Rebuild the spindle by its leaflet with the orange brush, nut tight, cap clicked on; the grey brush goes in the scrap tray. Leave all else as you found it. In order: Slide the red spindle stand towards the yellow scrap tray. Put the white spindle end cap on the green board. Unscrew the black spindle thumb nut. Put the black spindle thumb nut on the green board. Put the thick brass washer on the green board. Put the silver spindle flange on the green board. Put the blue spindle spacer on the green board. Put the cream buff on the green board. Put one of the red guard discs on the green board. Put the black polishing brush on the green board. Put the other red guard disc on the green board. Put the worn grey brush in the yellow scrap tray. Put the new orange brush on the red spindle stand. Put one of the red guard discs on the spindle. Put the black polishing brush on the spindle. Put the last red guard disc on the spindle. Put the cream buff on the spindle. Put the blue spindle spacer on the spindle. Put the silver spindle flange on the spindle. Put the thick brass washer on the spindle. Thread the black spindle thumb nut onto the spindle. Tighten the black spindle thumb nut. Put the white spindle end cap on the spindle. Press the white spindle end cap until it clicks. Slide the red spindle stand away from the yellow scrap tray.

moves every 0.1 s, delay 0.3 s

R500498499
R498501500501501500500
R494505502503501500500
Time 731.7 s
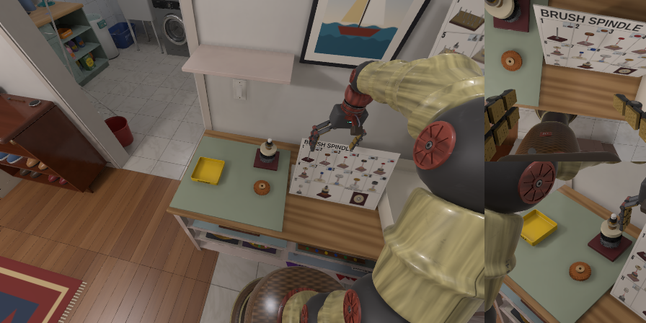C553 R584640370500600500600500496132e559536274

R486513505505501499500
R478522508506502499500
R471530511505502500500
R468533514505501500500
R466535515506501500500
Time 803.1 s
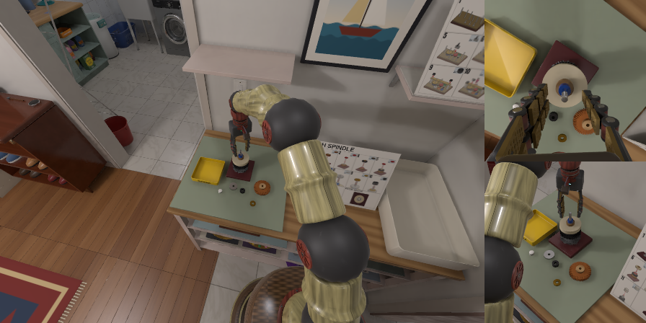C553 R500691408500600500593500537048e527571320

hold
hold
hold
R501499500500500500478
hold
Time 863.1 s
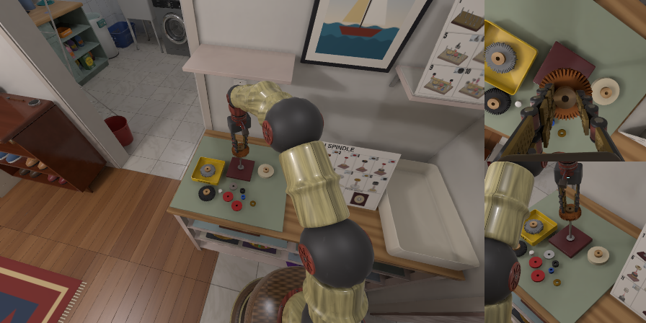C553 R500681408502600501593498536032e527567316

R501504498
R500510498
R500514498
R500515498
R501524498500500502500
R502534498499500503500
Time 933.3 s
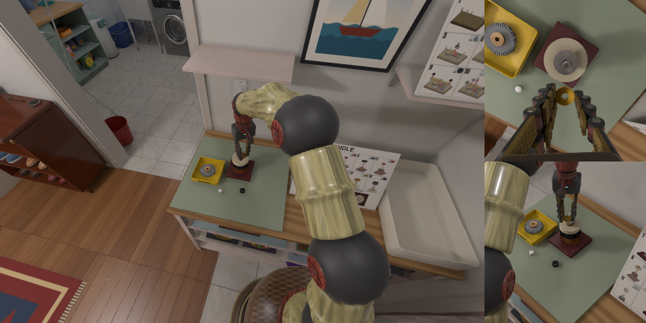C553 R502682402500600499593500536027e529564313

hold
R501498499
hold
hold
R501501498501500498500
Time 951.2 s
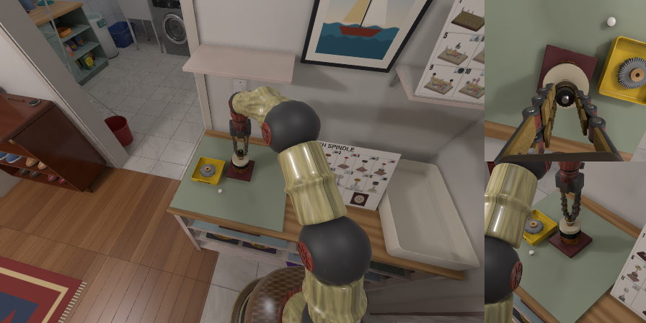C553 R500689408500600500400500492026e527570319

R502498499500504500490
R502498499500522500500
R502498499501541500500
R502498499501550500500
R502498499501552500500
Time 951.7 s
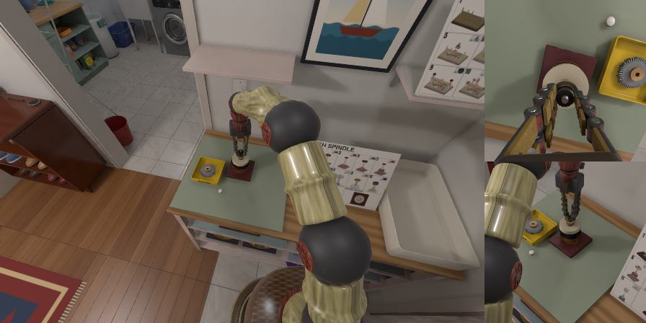C553 R500689408500600500400500498026e527570319

R502498498500553500500
R502498498500553500500
R502498498501553500500
R502498498501553500500
R502498498501553500500
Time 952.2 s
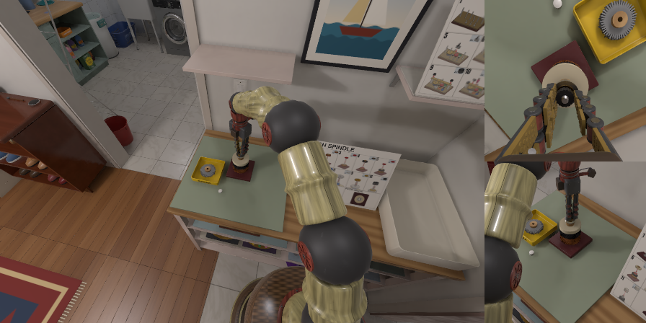C553 R500689408500600500439500579025e528570319

R501498498501553500500
R501498498501553500500
R501498498501553500500
R501498498501553500500
R501498498501553500500
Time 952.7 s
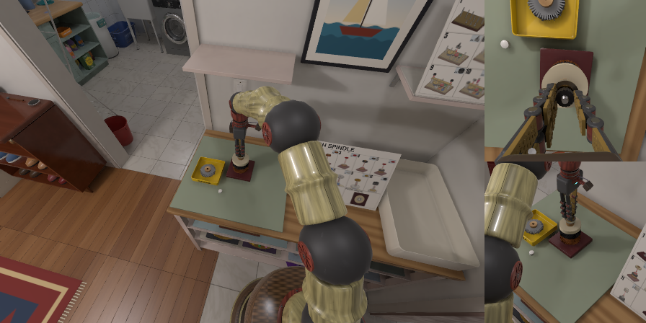C553 R500689408500600500531500595025e528570318

R501498498501553500500
R501498498500553499500
R501498499500552499500
R501498499500552500500
R501498499501552500500
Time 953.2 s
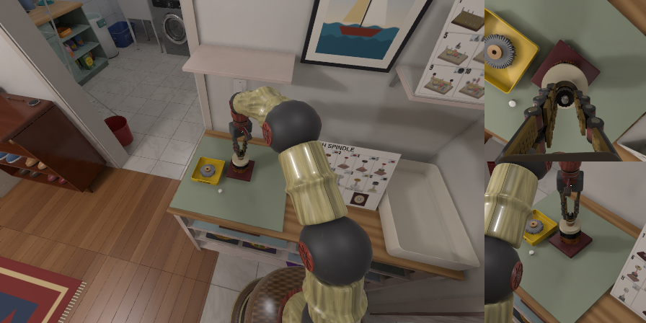C553 R500689408499600500596501527025e527570318

R501498499501553499500
R501498499500553499500
R501498499500552500500
R501498499500552500500
R501498499500553500500
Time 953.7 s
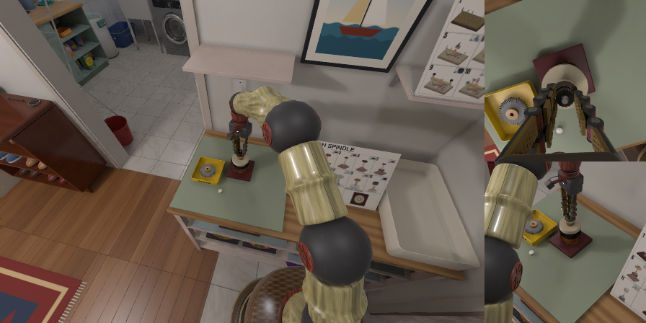C553 R500689408500600500576500435025e527570319

R501498499500553500500
R501498499500552500500
R501498499500552500500
R501498499500552500500
R501498499500553500500
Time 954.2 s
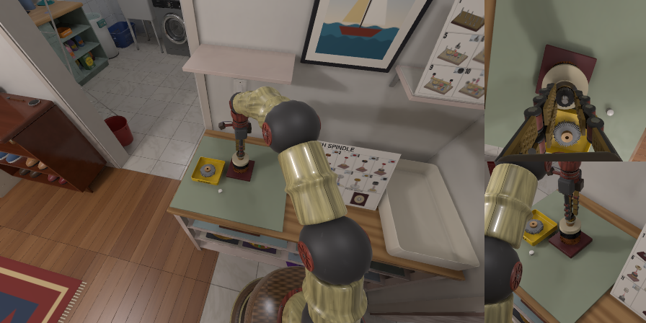C553 R500689408500600500489500401025e527570319

R501498499500549500500
R502498499500531500500
hold
hold
R502498499500500500500
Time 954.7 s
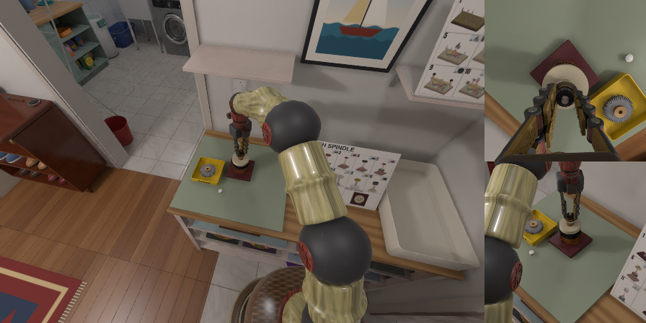C553 R500689408500600500415500448025e527570319

hold
hold
R502498499500499500511
hold
hold
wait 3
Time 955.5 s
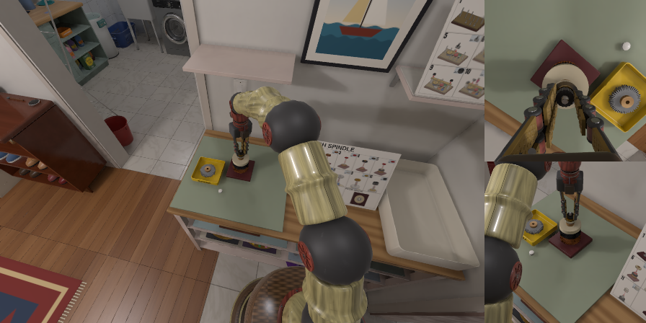C553 R500689408500600500412500452027e528570319

R500498498500496500500
R500498498500479500500
R501498498500459500500
R501498499500449500500
R501498499500448500500
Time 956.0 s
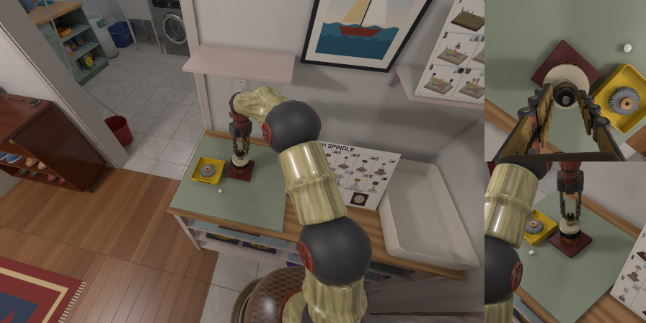C553 R500689408500600500419500441037e527570319

R501498499500448500500
R501498498500447500500
R501498498500447500500
R501498499500448500500
R501498499500448500500
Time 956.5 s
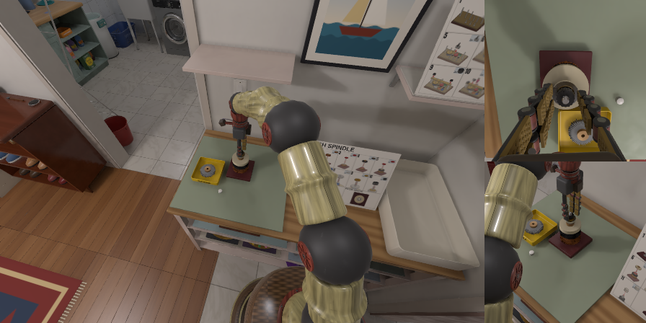C553 R500689408500600500503500400037e527570319

R501498499500448500500
R501498499499448500500
R501498499499447500500
R501499499500447500500
R502499498500448500500
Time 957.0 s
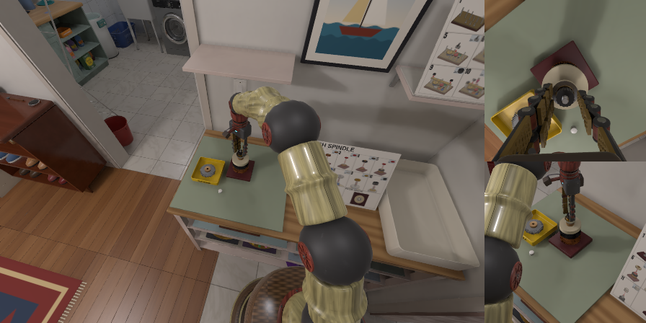C553 R500689408500600500584500446037e527570319

R501498498500448500500
R501497499500448500500
R501498499500448500500
R501498499499447500500
R501498499499447500500
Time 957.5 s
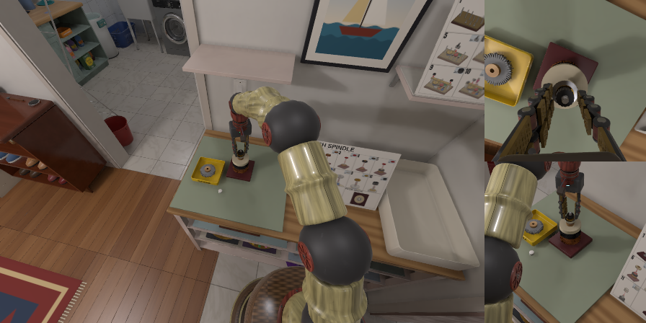C553 R500689408500600500592500540037e527570319

R501498499500448500500
R501499498500448500500
R501498498500448500500
R501498499500448500500
R501498499500447501500
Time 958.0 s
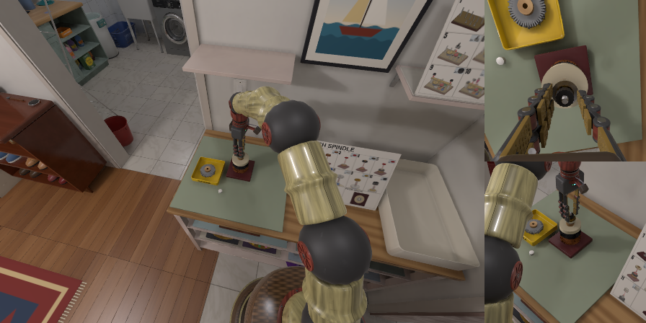C553 R500689408500600500518500598037e527570319

R501498499500447500500
R501498499500448500500
R501498498500448500500
R501498498500448500500
R501498499500447500500
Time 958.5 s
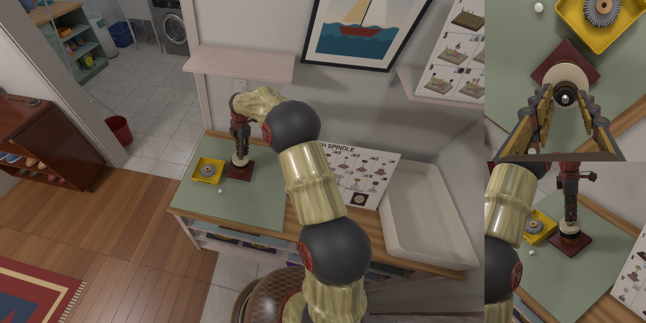C553 R500689408500600500429500570037e527570319

R501498499499451500500
R501498499500469500500
hold
hold
hold
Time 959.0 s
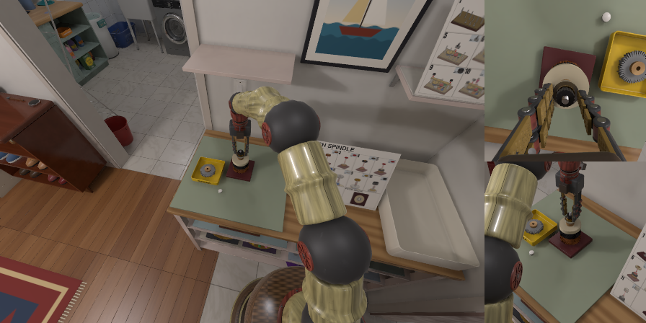C553 R500689408500600500400500493037e527570319

R501498499500500500482
hold
hold
hold
hold
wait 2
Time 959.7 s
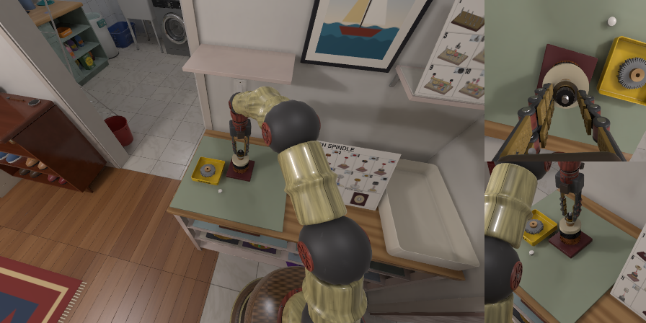C553 R500689408500600500400500492032e527570319

hold
hold
R502498498500500500490
R502498498500504500500
R502498498500522500500
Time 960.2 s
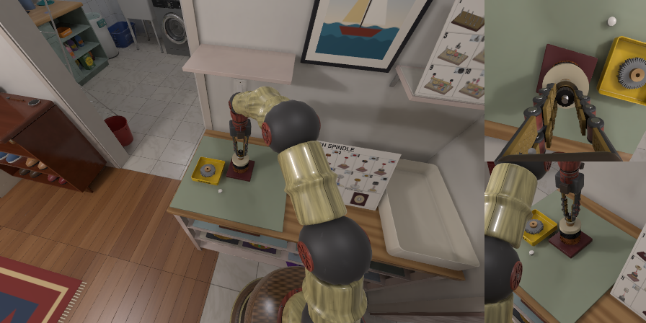C553 R500689408500600500400500492026e527570319

R502498498500541501500
R502498498500551501500
R501498498500553500500
R501498498500553500500
R501498498501553500500
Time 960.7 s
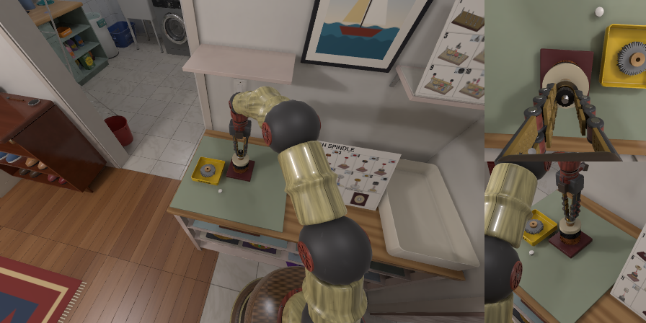C553 R500689408500600500405500531025e528570318

R501498498501553500500
R501498498500553500500
R501498498500552500500
R501498498501552500500
R501498498501553500500
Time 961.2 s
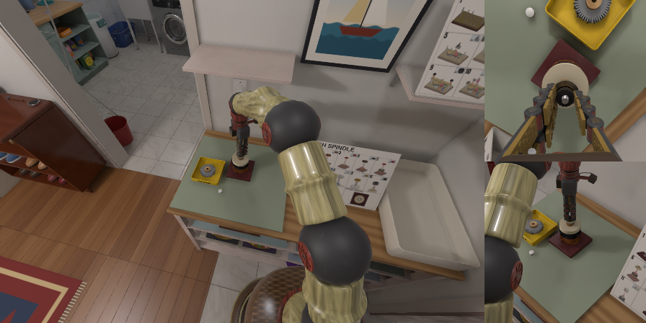C553 R500689408500600500474500596025e527570318

R501498499501553500500
R501498499501552500500
R501498499501552500500
R501498499501553500500
R501498499501553500500
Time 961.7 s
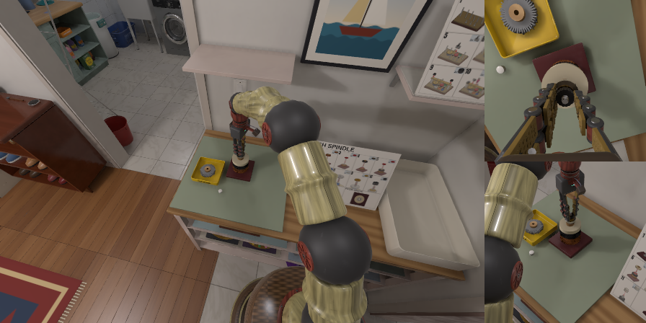C553 R500689408500600500565500576025e527570319

R501498499501552500500
R501498499501552500500
R501498499500553500500
R501498499500553500500
R501498499500552499500
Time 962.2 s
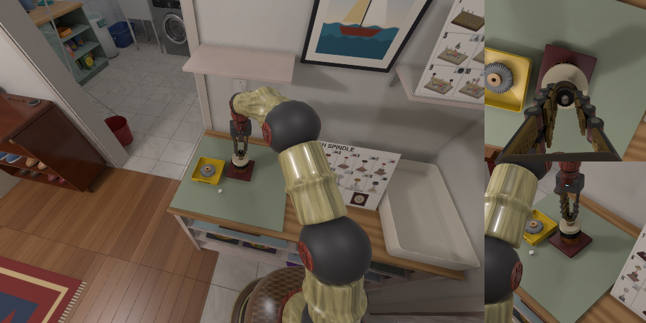C553 R500689408500600500599500489025e527570319

R501498499500552499500
R501498499500553500500
R502498499500553500500
R502498499500552500500
R502498499501552500500
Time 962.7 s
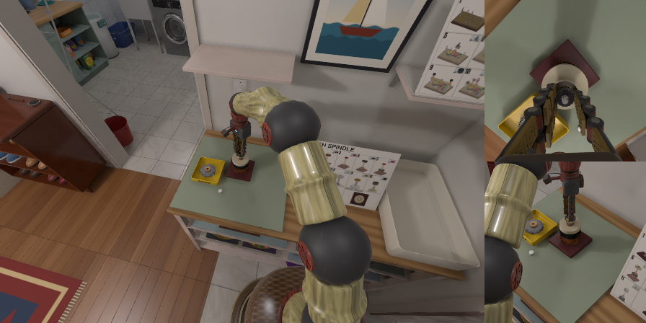C553 R500689408500600500546500411025e527570319

R502498499501553499500
R502498499500553499500
R502498499500553500500
R502498498501549500500
R502498498501531499500
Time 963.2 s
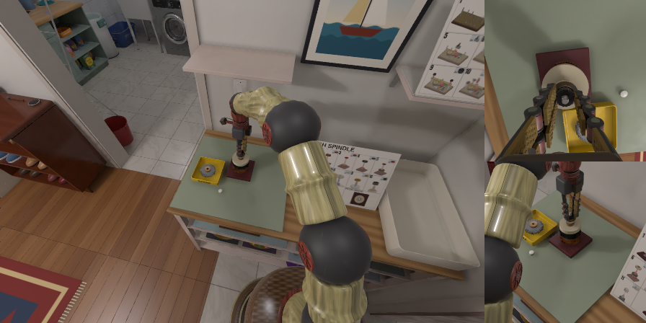C553 R500689408500600500452500412025e528570319

hold
hold
hold
R502498498500500499511
hold
